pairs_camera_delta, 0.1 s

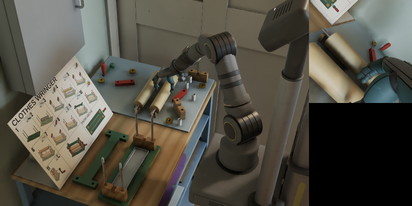R 40 -60 1894, 1 76 65, -93 -24 29, 52, tips 13 7 105, 18 71 106, 4 71 105. Base. Camera 1249, -1 -76 -65

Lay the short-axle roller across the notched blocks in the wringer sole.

position x=+0 y=+18 z=+15 grip=+1 thumb thumb_x=+0 thumb_y=+0 thumb_z=+0 | base forward=+0 left=+0 turn_left=+0.0
